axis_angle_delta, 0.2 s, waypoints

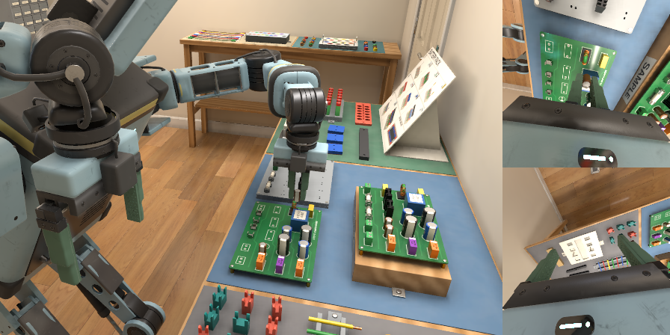R 380 -282 1118, 0 0 -100, 0 100 0, 110. L 508 191 938, 0 0 -100, 99 11 0, 15. Base. Camera 664 -590 1423, -29 83 -47, 94 33 2

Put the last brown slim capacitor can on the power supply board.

right position: 0.0 0.0 0.0; rotation: 0.82 -0.28 -0.50 0.1
left position: -2.4 -8.3 -1.0; rotation: -0.91 0.39 0.14 0.1; gripper: 1.0
base: 0.0 0.0 0.0
